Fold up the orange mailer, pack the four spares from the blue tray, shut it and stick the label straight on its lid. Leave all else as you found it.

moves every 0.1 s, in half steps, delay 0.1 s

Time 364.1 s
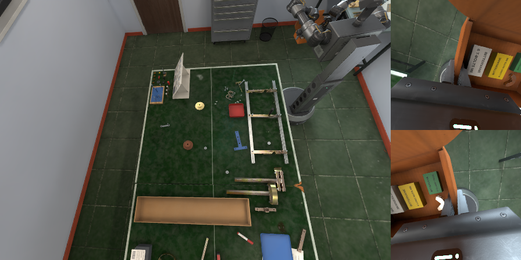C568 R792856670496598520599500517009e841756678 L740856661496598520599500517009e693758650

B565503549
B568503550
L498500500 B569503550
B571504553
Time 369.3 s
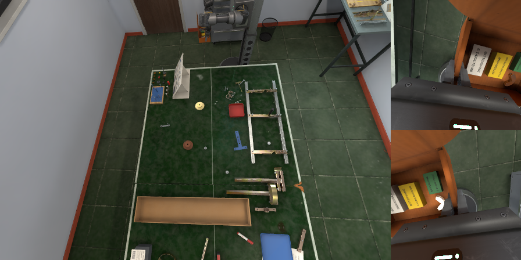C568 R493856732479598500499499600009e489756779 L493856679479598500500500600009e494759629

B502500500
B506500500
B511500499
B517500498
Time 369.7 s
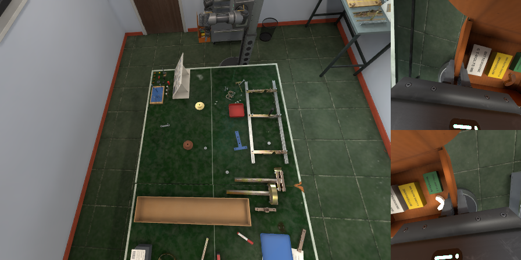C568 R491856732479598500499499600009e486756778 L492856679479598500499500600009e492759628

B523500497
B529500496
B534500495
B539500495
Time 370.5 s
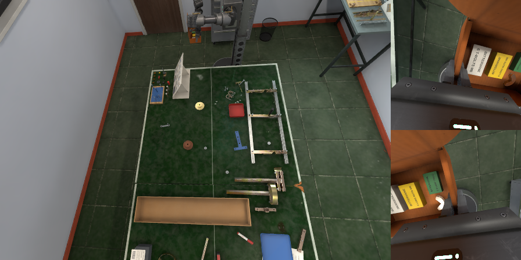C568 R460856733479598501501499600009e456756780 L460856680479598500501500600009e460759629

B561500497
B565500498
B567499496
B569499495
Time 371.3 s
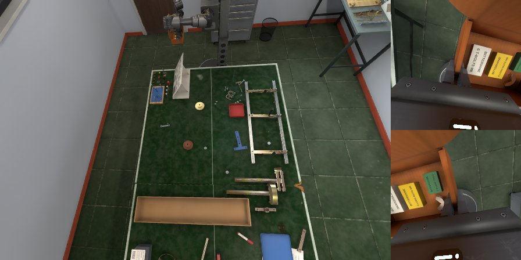C568 R404856735479598501503499600009e401756782 L402856682479598501503500600009e401759632

B578499494
B578499495
B578499496
B577500497
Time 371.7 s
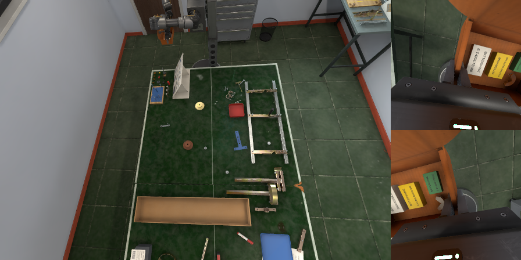C568 R372856738479598501505499600009e369756784 L369856685479598501505500600009e367759634

B576500496
B575500496
B573500495
B571500495
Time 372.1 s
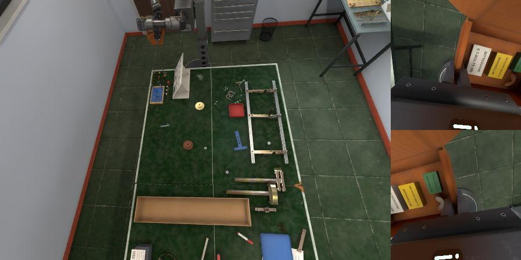C568 R337856740479598502506499600009e339756787 L334856687479598501506500600009e335759636

B569499495
B565499495
B561500497
B558500499
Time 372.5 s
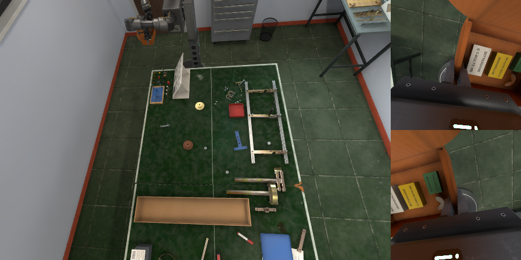C568 R313856742479598502507499600009e313756789 L309856690479598502507500600009e306759639

B554500498
B550500496
B546500497
B540500497
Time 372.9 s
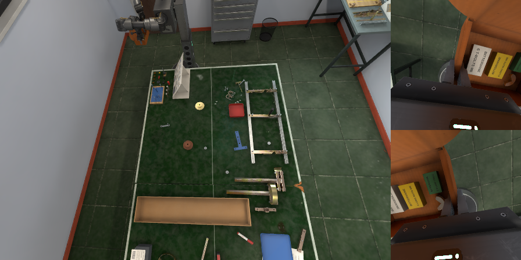C568 R292856744479598502508499600009e292756791 L288856692479598502508500600009e285759641

B535500497
B530500498
B525500498
B519500499
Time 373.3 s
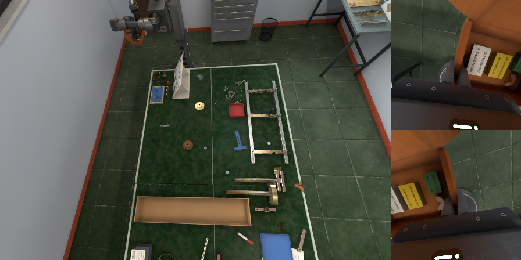C568 R278856746479598502508499600009e279756793 L274856693479598502509500600009e271759643

B514500499
B508500500
hold
B504500504
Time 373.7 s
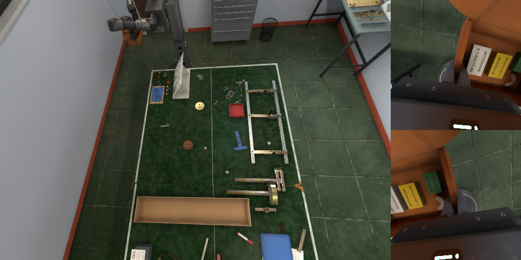C568 R275856746480598502508499600009e275756793 L271856694479598502509500600009e267759643

B509500509
B515500514
B520500519
B526500524
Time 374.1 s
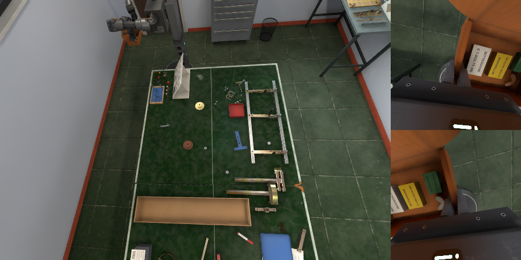C568 R268856742479598501504499600009e268756790 L265856689479598501505500600009e264759639

L500498498 B532501529
R500498498 B537501533
B542501537
B546502541
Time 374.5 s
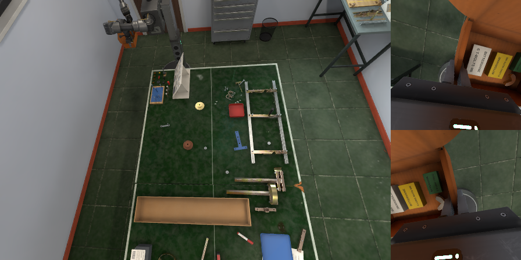C568 R253856732479598500496500600009e247756779 L255856680479598499496500600009e257758629

B551502546
B555502549
B559503551
B562503556
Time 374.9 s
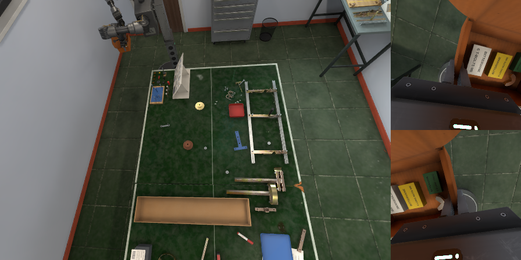C568 R227856711480598496480500598009e217756760 L238856660480598496480500598009e249758613

L502498498 B566504558
B569504560
B571504563
B573504564
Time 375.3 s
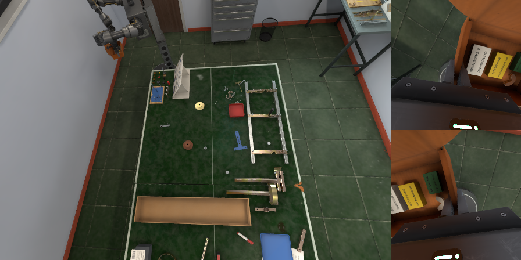C568 R202856683481598493463500593009e185756730 L222856634481598492463500593009e241758590

B575505567
R502498498 B577505568
B577505567
B578505567
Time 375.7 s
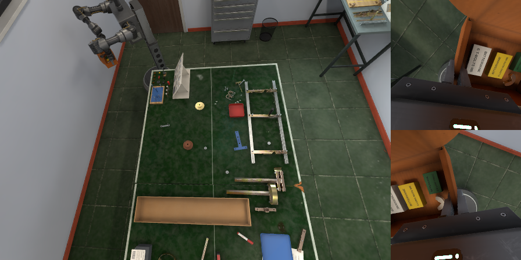C568 R183856652482598489447500585009e155756690 L211856607482598489447500585009e238758564

B578505568
B577505568
B576505568
B575505566
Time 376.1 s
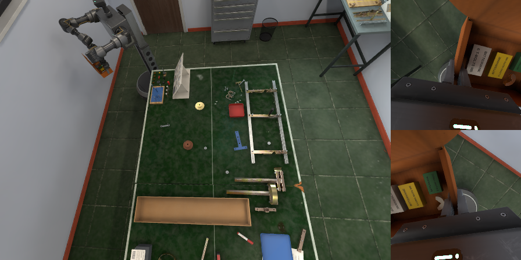C568 R167856608485598486429500571009e133756644 L204856570485598485430500571009e240758538

B574505564
B571505562
B569505560
B567504557
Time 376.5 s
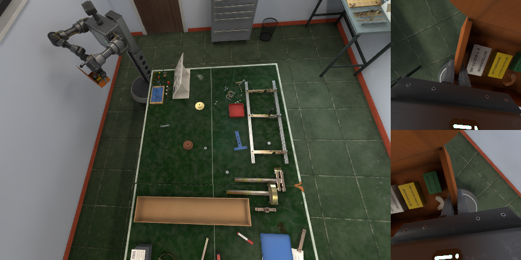C568 R162856574488598484419499558009e122756598 L205856543488598483419500559009e246758514

B564504554
B560504552
B556504550
B552503544
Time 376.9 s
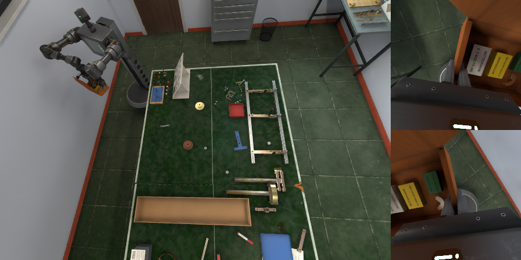C568 R163856537491598482410499543009e119756558 L210856514491598481410500543009e255758495

B547503538
B543502535
B538502530
B532501524
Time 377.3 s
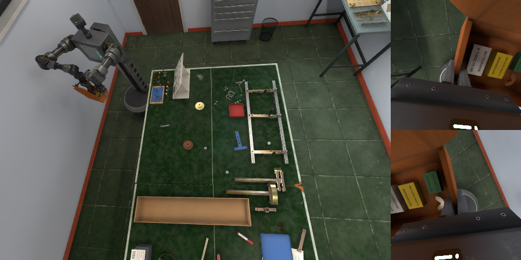C568 R166856517492598481406499534009e121756529 L216856499493598481406500534009e264758482

R500496504 B527501520
L498496504 B522501515
R498496504 B517501512
R498498502 B511501507
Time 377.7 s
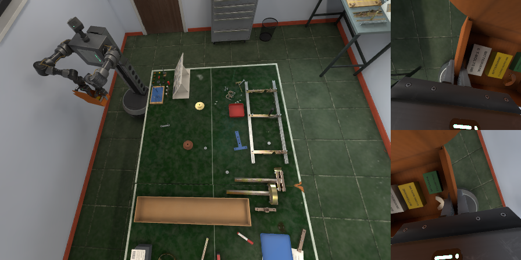C568 R169856504493598480404499528009e123756514 L219856489494598480404500529009e268758475

hold
hold
hold
hold
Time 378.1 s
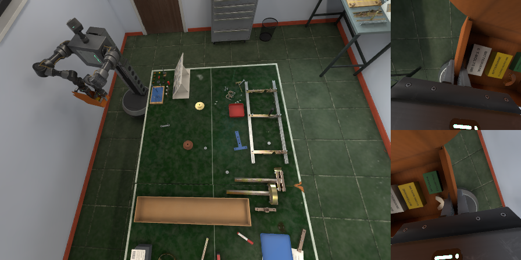C568 R168856504494598480404500529009e122756513 L219856489494598480404500529009e267758474

hold
hold
hold
hold
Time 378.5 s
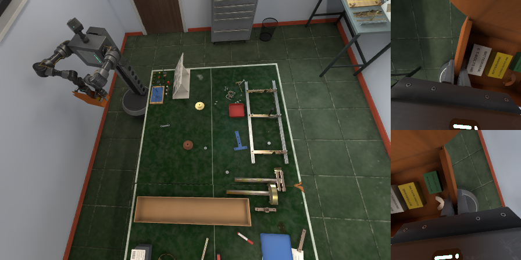C568 R169856504494598480404499528009e123756513 L219856488494598480404500529009e268758475

B500500500
B502500500
B507500501
B513500501
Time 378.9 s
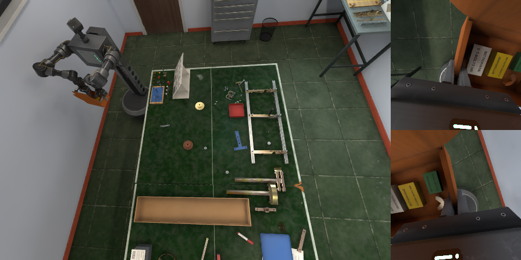C568 R169856503494598480404500528009e123756511 L220856488494598480404500528009e268758474

B520500499
B526500498
B532500498
B538499498
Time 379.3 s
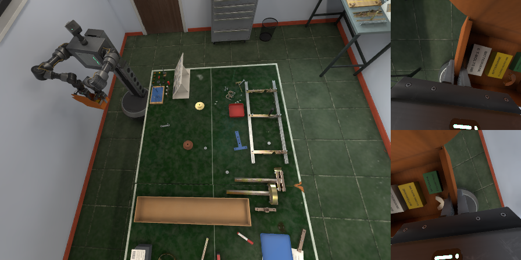C568 R168856490494598480403499526009e122756500 L219856476494598480403500526009e268758465

B543499498
B549499501
B553499504
B558499505
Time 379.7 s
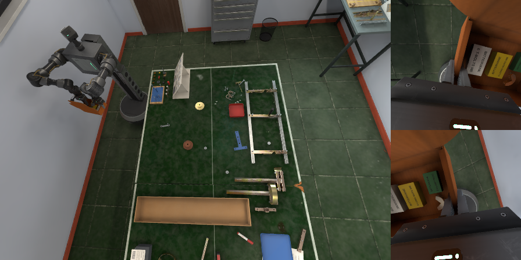C568 R164856469494598480403499525009e118756479 L215856456495598480403500525009e265758446

B562499506
B566499508
B570499509
B572500511
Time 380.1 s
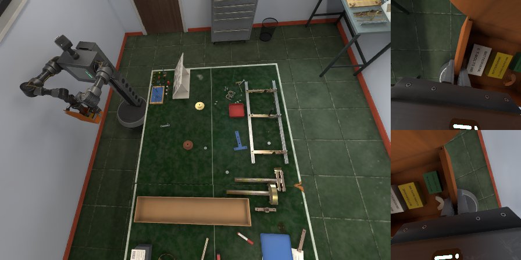C568 R160856441495598480403500523009e114756451 L211856429495598480403500523009e261758421

B573500512
B575500512
B576500511
B577500513
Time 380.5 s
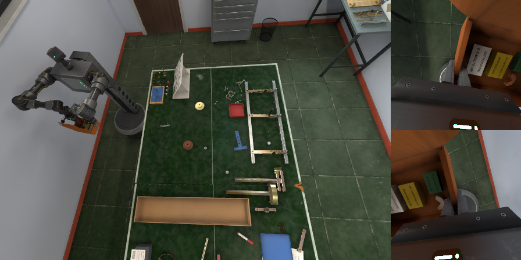C568 R158856413495598480402499520009e111756418 L209856402496598480402500520009e259758392

B577500513
B576500512
B575500512
B573500512
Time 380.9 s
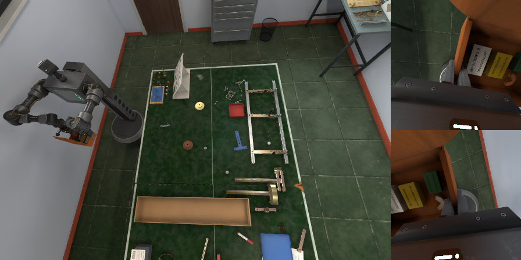C568 R155856376496598480401499516009e109756384 L207856367496598480401500517009e258758363

B571501512
B568501511
B565500509
B560500507
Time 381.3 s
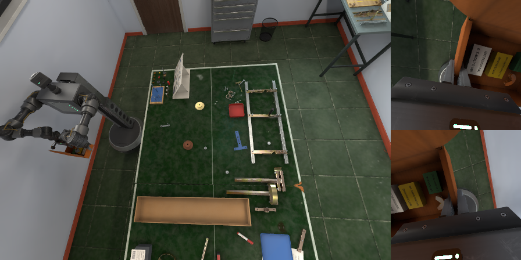C568 R155856351497598480401499514009e108756354 L207856343497598480401500514009e257758337

B557500509
B552500509
B547500507
B542500507
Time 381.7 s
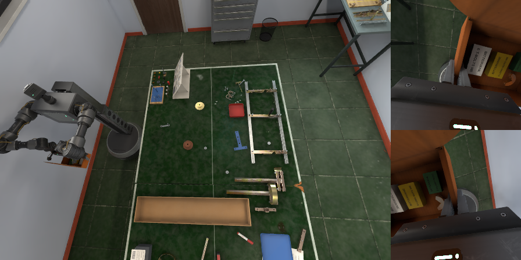C568 R155856328497598480401499512009e107756330 L207856322497598480401500512009e257758316

B536500506
B530500505
B524500504
B518500503
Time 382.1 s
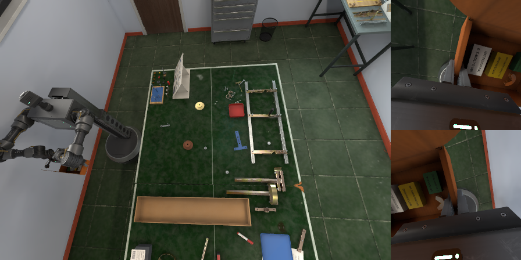C568 R155856315497598480401499510009e108756315 L207856309498598480401500511009e258758304

B512500501
hold
B503500502
B504500508
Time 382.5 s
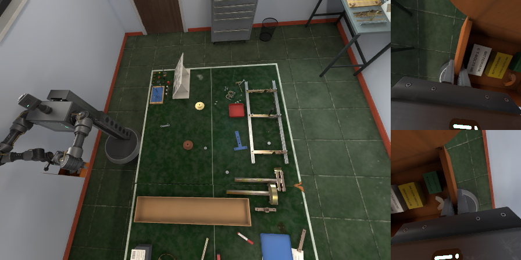C568 R155856311497598479400499510009e108756312 L208856306498598479401500510009e258759301

B508500516
B511500524
B515501532
B518501539
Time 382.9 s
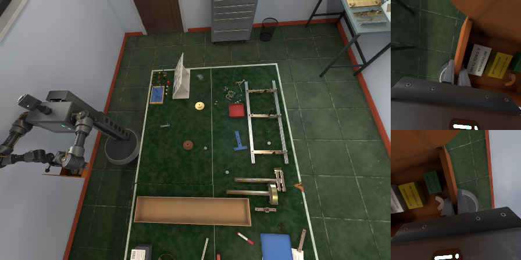C568 R163856304499598479400500502009e115756303 L216856303500598479400500502009e265758302

R502498500 L502498502 B522501545
R502498502 B525501551
R502498500 L502498500 B527502558
B530502564
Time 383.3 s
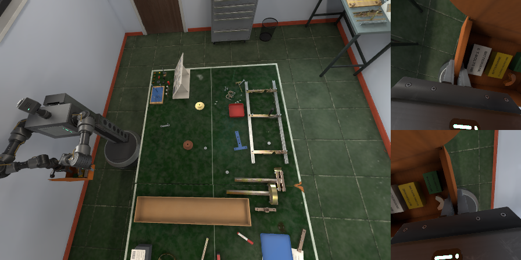C568 R178856294502598479401500489009e132756284 L230856300502598479401500489009e281758305

R504498500 L504498502 B532502568
B535502572
B536503577
B538503580
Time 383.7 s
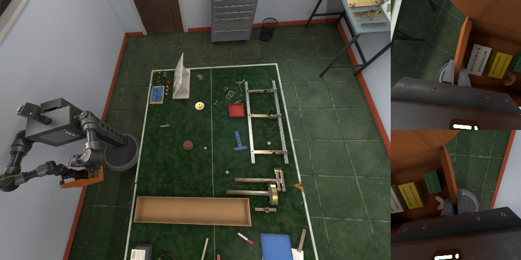C568 R204856281506598480405500468009e161756263 L254856298507598480405500469009e302758314

B540503583
B541503583
B541504586
B542504588
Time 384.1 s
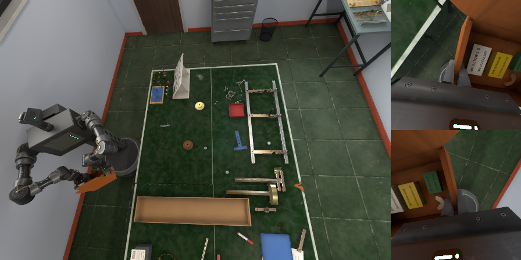C568 R242856274512598483418500443009e201756245 L286856303512598483418500443009e325758330

B541504585
B541504585
B541504586
B541504584
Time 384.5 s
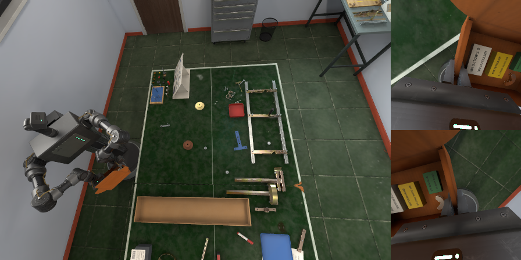C568 R273856275515598486433500426009e244756238 L308856314515598486432500426009e343758352

B539504580
B538503578
B536503574
B534503571
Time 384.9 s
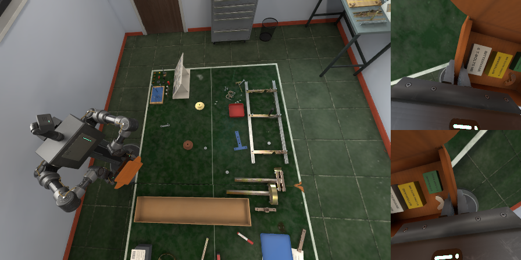C568 R304856284518598489451499413009e284756241 L330856330518598490451500413009e354758374

B532503568
B530503561
B527502555
B524502549
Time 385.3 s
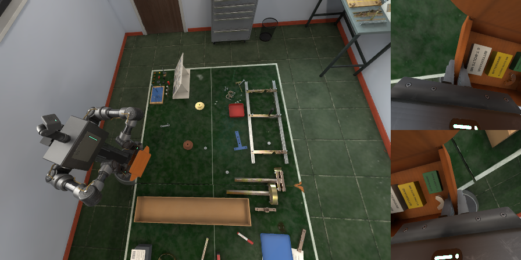C568 R327856296519598493469499405009e316756250 L344856346519598493468500405009e359758394

B521502543
L496496498 B518502538
B515501529
R498498498 L498498498 B512501523
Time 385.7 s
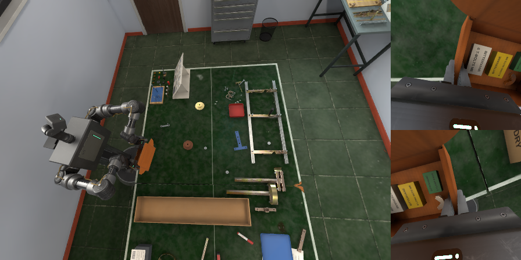C568 R339856306520598495480499402009e334756259 L350856357520598496479500402009e361758407

B508501517
L498496496 B504501511
hold
hold
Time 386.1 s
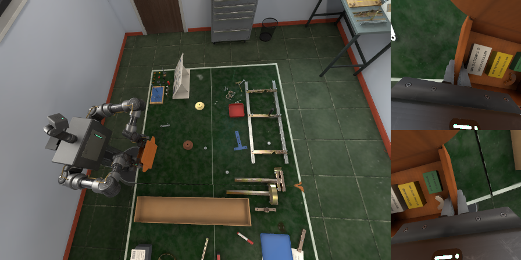C568 R343856308520598496482499402009e339756261 L352856360520598496482500402009e361758409

hold
R500498500
R500498500
hold
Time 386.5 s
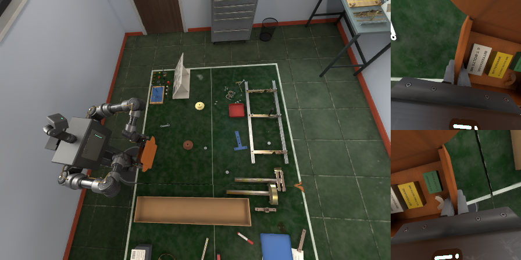C568 R343856308520598496482499402009e339756261 L352856360520598496482500402009e361758410

hold
L498498500
hold
hold
R517522485 L515522485 B500500500
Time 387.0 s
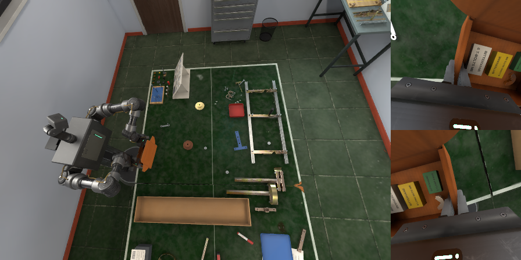C568 R343856308520598496483499402009e339756261 L352856360520598496482500402009e361758410

R535546469 L533546469500498500500
R545560458500498500500 L541560461
R547560458 L543562460
R541560463500500498500 L537562465500498498500
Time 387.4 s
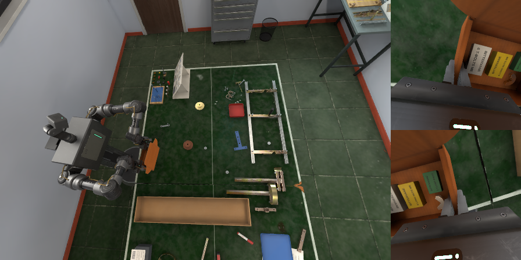C568 R350866302520598496484500401009e339766253 L359865354520598496483500401009e362769406

R535558469500500498500 L533562471500498498500
R525562477 L523564477
R517566483e500546494 L515568485e497550476
R510564492 L508566494e497544484
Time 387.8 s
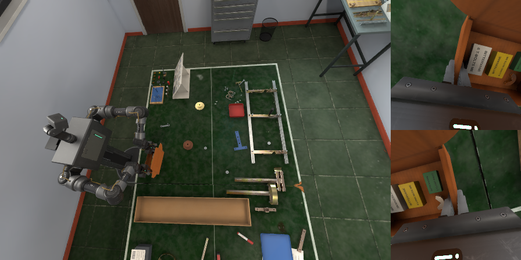C568 R356879296520598497485500401009e338776249 L365879348520598496484500401009e362780401

R504556498 L502556500
R498542500 L498544502
R498530500500500500513 L498532502500500498513
R498516500 L498518502
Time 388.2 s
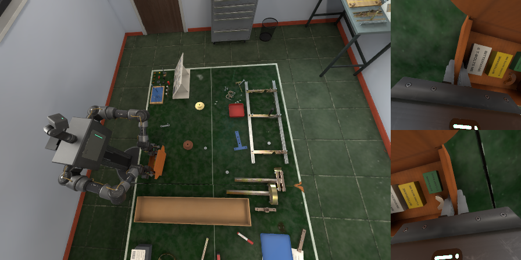C568 R357890295520598496485500401009e338784250 L366890348520598496484499401009e361787399

R498506500
hold
hold
hold
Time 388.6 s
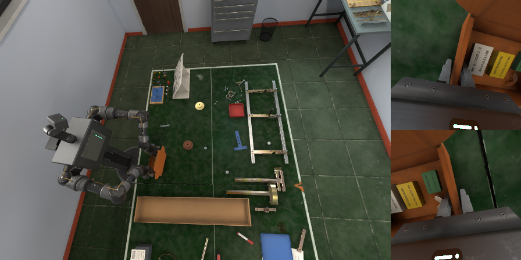C568 R357892295520598497485500401022e338785250 L366892348521598496484500401022e361788399

hold
hold
hold
hold
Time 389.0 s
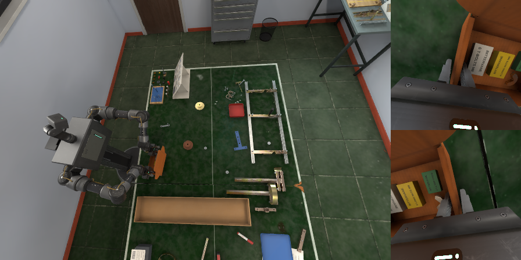C568 R357892295520598497485500401022e338785250 L365892348521598496484500401022e361788399

hold
hold
L502500500
hold
hold
